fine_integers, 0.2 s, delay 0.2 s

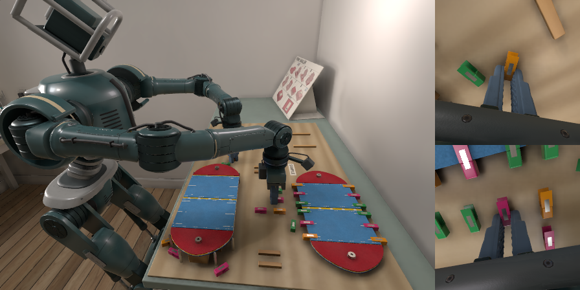R 603 -99 18, 0 0 -100, 1 -100 0, 11. L 466 127 18, 1 -1 -100, 73 68 0, 11. Base. Camera 547 -679 494, -15 88 -45, 99 14 -7
60321,-9915,1803,31415,80,71,1077,46590,12746,1809,12493,28728,-59,1074,0,0,0

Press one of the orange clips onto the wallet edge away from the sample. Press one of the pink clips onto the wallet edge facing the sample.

59863,-9832,4311,31181,-3749,62,22,46058,12037,5200,13603,28214,-104,36,0,-5,-1
